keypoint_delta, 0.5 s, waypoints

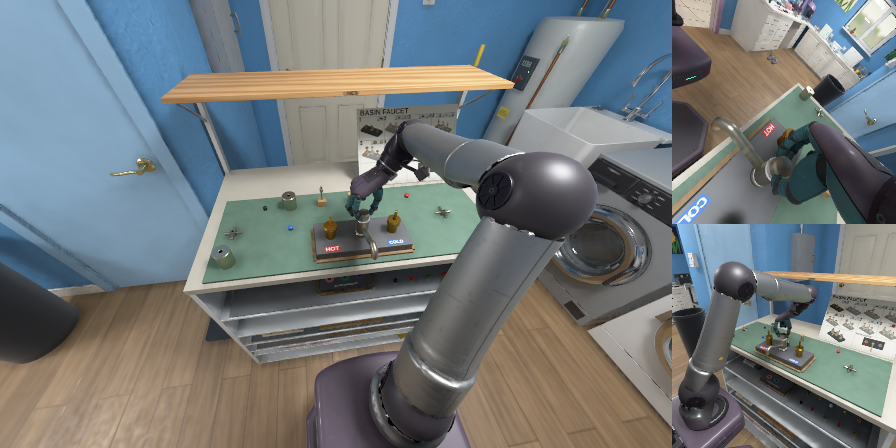R 83 449 479, 0 100 0, -94 0 -33, 26, tips 14 26 124, 23 66 125, 6 67 125, -10 40 63, -21 39 57. Base. Head -7 46. Camera 580, 0 72 70, 100 0 0

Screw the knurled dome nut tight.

R498500500476499462524499539t505533488i498485495m500486494r500500495l500501496 B500500500
